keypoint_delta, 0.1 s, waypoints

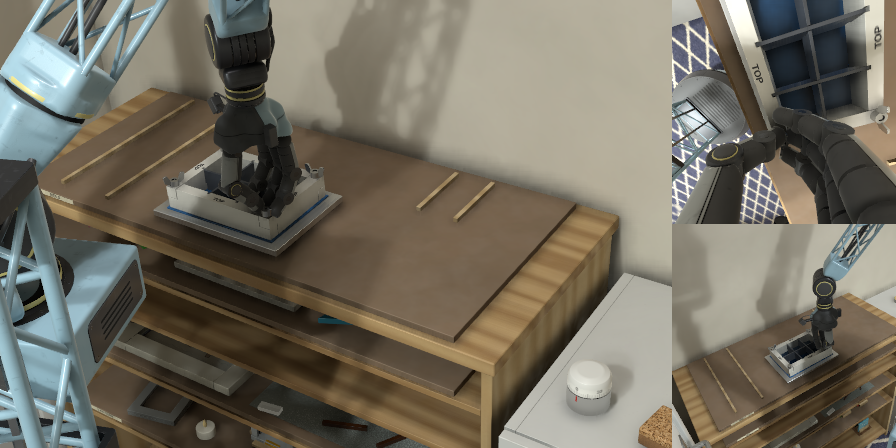R -177 917 1511, 2 100 1, 80 -2 60, 0, tips 0 -9 174, 30 -5 172, 0 11 178, -30 6 178. Camera 1010, -3 54 84, 100 6 0

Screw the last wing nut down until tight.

R506499505498500505505500489t500520488i500500500m500482492r500490495
